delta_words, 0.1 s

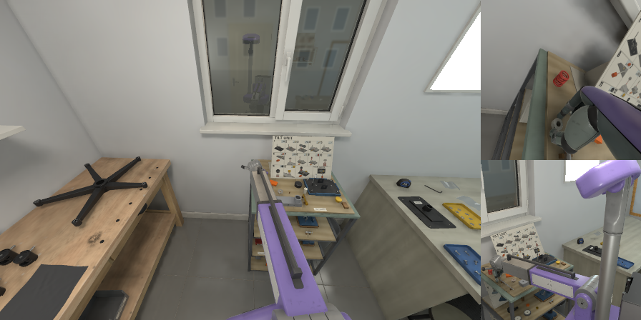R 126 771 812, -2 100 -3, 55 3 84, 5, tips 15 30 122, 16 64 123, 6 36 87, -9 32 78, -19 32 71. Base. Camera 798, 0 59 81, 100 0 0

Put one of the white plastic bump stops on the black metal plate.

R right 0 tipaway 0 close 5t501510497i501490498m500498496r500499496l502499496 B500500500
